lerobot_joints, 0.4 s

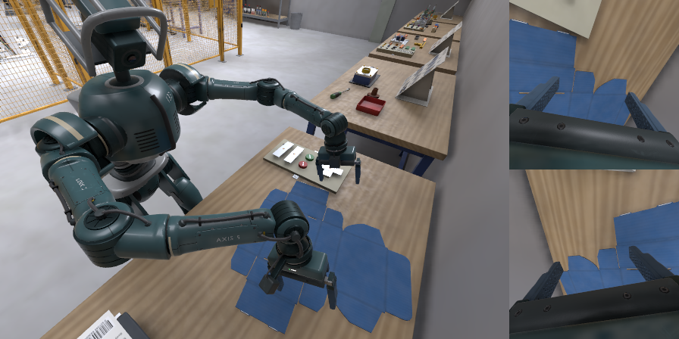R joints 94 25 -93 60 77 -76 -51, 671 -204 158, 36 -9 -93, -93 2 -36, 110. L joints 91 27 -88 57 79 -75 -59, 674 221 146, 34 2 -94, 94 -1 34, 110. Torso joints 335. Base. Camera 632 -442 697, -29 69 -67, 90 43 5
{"right_j1.pos": 93.9, "right_j2.pos": 24.9, "right_j3.pos": -93.3, "right_j4.pos": 60.0, "right_j5.pos": 77.3, "right_j6.pos": -76.3, "right_j7.pos": -51.0, "right_grip.pos": 100, "left_j1.pos": 90.5, "left_j2.pos": 27.0, "left_j3.pos": -88.5, "left_j4.pos": 57.2, "left_j5.pos": 78.5, "left_j6.pos": -75.3, "left_j7.pos": -59.0, "left_grip.pos": 100, "t1.pos": 334.8, "forward.pos": 0.0, "left.pos": 0.0, "turn_left.pos": 0.0}

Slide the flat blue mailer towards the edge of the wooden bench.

{"right_j1.pos": 94.0, "right_j2.pos": 24.9, "right_j3.pos": -93.2, "right_j4.pos": 58.7, "right_j5.pos": 81.5, "right_j6.pos": -74.1, "right_j7.pos": -54.1, "right_grip.pos": 100, "left_j1.pos": 90.8, "left_j2.pos": 26.9, "left_j3.pos": -88.4, "left_j4.pos": 57.2, "left_j5.pos": 78.6, "left_j6.pos": -75.6, "left_j7.pos": -59.1, "left_grip.pos": 100, "t1.pos": 332.0, "forward.pos": -0.2, "left.pos": 0.0, "turn_left.pos": 0.0}
